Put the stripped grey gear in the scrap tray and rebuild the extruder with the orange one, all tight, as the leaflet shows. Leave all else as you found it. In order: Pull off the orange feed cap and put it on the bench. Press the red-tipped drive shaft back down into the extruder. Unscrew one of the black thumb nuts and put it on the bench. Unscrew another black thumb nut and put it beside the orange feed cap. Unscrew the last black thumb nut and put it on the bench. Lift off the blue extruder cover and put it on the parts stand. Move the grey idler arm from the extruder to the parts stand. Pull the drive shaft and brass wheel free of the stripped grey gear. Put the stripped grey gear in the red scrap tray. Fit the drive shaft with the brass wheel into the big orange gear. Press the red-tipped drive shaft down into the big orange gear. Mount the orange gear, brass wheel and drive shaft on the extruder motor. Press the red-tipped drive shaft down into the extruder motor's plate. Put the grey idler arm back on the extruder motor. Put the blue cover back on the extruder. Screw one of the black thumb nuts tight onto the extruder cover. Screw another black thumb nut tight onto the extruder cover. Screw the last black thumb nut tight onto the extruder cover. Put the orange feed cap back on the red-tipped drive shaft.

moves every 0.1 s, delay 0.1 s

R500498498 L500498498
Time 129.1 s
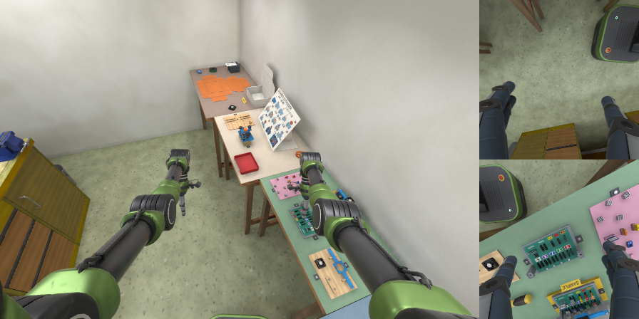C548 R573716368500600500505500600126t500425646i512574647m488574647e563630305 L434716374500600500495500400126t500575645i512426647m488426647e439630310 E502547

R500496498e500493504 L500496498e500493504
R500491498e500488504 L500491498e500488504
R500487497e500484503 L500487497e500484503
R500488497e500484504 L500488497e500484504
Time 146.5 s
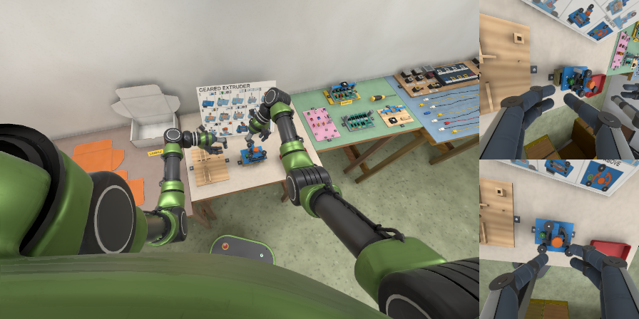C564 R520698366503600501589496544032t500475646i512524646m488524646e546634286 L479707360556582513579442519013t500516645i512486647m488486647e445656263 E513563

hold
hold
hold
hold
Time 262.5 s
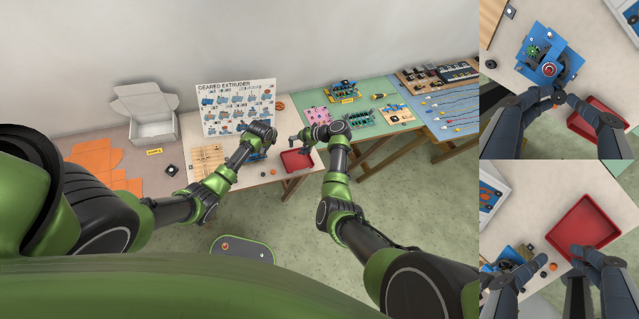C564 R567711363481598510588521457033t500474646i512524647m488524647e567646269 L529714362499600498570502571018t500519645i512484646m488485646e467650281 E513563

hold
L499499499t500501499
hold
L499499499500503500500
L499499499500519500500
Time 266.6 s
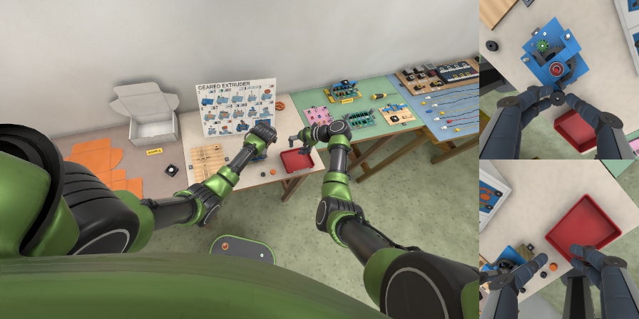C564 R567711363481598510588521457033t500474646i512524647m488524647e567646269 L529714362499600498550502587017t500517645i512484646m488482646e468650280 E513563

L499499499t500491497i500506498m500507498
L499499499500494500500t500490496i500507498m500508498
L499499499500475500500m500508497
L498499498500454500500t500488496i500508498m500510497
L498499499500439500500
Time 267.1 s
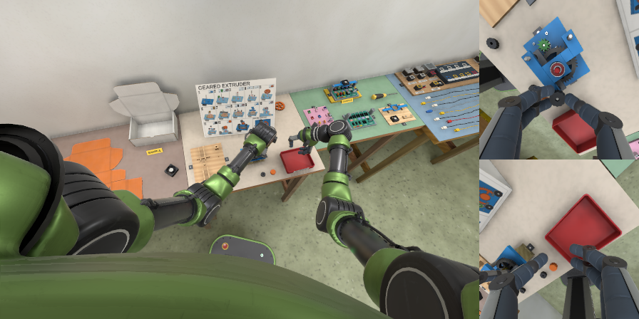C564 R567711363481598510588521457033t500474646i512524647m488524647e567646269 L529714362499600497537503593015t500516644i512485646m488483646e469650280 E513563

L498499499501432500500t500487495i500508497m500510497
L499499499501430501500t500485494i500508497
L499499499501429501500t500487495
L499499499501429501500t500488495i500507497
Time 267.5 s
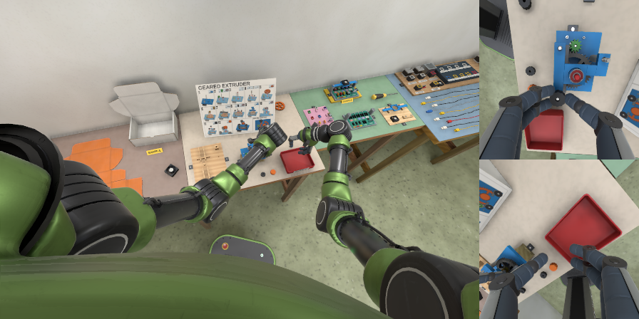C564 R567711363481598510588521457033t500474646i512524647m488524647e567646269 L528714362502600497464503593015t500516645i512485646m488483646e477646285 E513563

L499499499501429501500m500509497
L499499499500429501500t500489496i500506498
L499499499500429501500i500507498
L499499499499429500500t500488495i500508497
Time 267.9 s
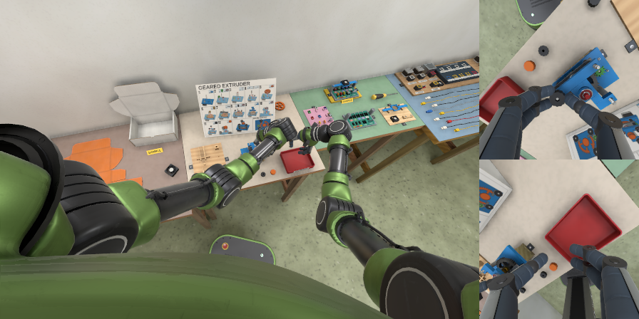C564 R567711363481598510588521457033t500474646i512524647m488524647e567646269 L528714362503600499412503547015t500516644i512485646m488483646e484639293 E513563

L499499498499429500500
L499499498499429500500
L499499498499429500500t500487495m500510496
L499498498499429500500t500486495i500509497m500511496
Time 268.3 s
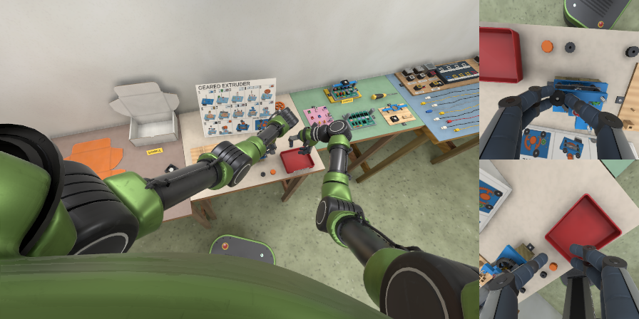C564 R567711364481598510588521457033t500474646i512524647m488524647e567646269 L529714362503600502408503460015t500516644i512485645m488483646e492624308 E513563

L499498498499429500500m500512496
L499498498499429499500t500485494i500510496
L499499498500429499500
L498499498500429499500t500485494i500509497m500511496
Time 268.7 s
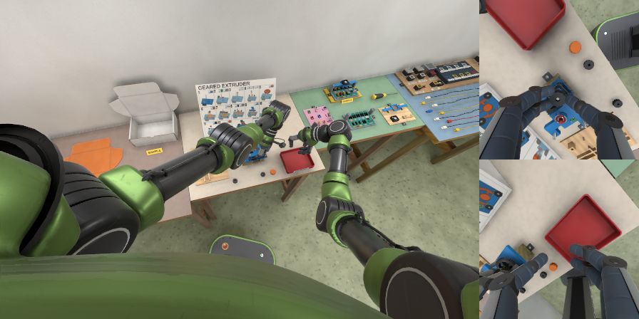C564 R567711363481598510588521457033t500474646i512524647m488524647e567646269 L529714362500600503455503411015t500516644i512485645m488484646e490620312 E513563

L498499499500429499500
L498499499499428498500
L499499499500428498500
L498499499500428498500
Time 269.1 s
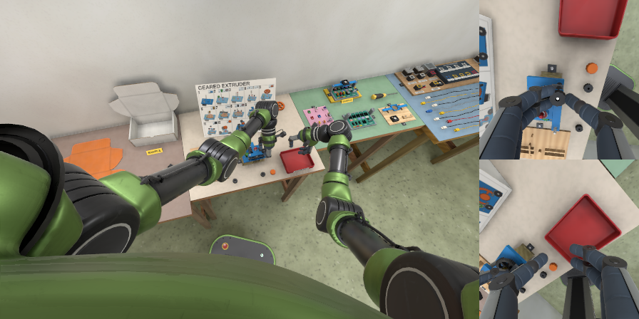C564 R567711363481598510588521457033t500474646i512524647m488524647e567646268 L529714362497600503542504410015t500516644i512485646m488484646e477635304 E513563

L498499499500429498500t500486495
L498499499500429498500
L498500499500429498500
L498500500501429499500t500486495i500507497m500510496
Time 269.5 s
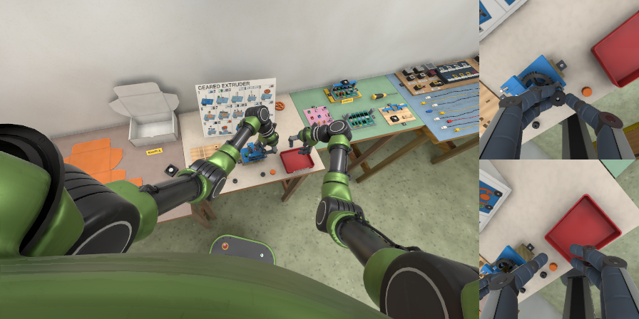C564 R567711363481598510588521457033t500474646i512524647m488524647e567646268 L529714362496600501595504468015t500517645i512486645m488484646e470645292 E513563

L498500500501429499500t500487495m500509497
L498500499501430499500
L498500499502434499500t500490497i500505499m500507498
L499500499502452499500t500497499i500502499m500502499
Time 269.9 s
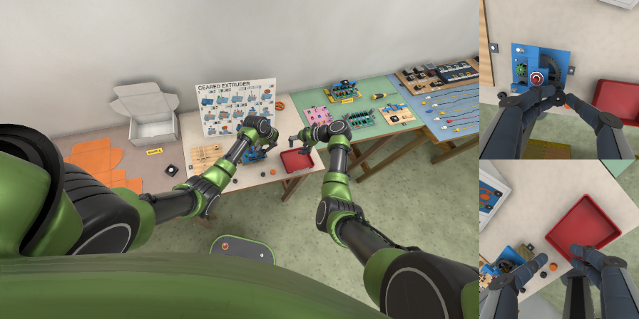C564 R567711363481598510588521457033t500474646i512524647m488524647e567646268 L529714362496600498593504537015t500517645i512486645m488484646e467649284 E513563

L499500500502473499500t500501500i500499500m500499500
L499500500501489499500t500502500i500498500m500498500
Lt500503500i500497500m500497500
L499499499i500497500
